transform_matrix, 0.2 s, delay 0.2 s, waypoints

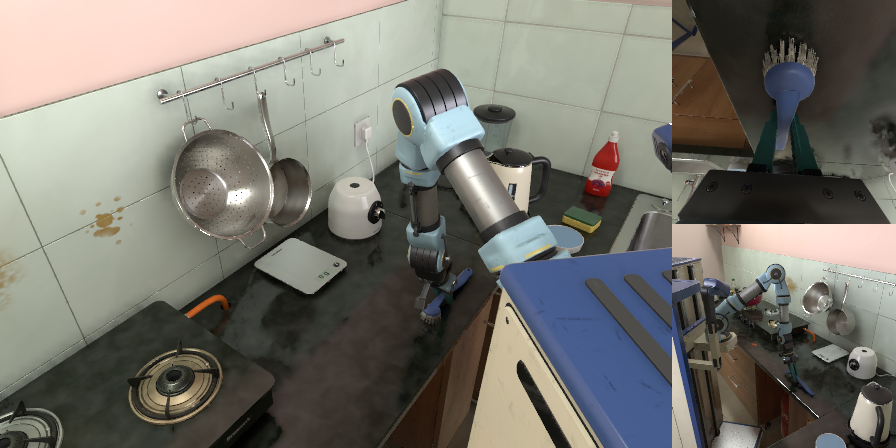R 162 -575 19, -35 -35 -87, 70 -71 0, 16. Camera 525 291 857, -9 -83 -56, -99 12 -3
matrix: 0.620 0.702 -0.350 0.162 0.610 -0.712 -0.348 -0.575 -0.494 0.002 -0.869 0.019; gripper: 0.016

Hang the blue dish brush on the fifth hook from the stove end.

matrix: 0.615 0.708 -0.346 0.162 0.613 -0.706 -0.355 -0.576 -0.496 0.006 -0.868 0.045; gripper: 0.000
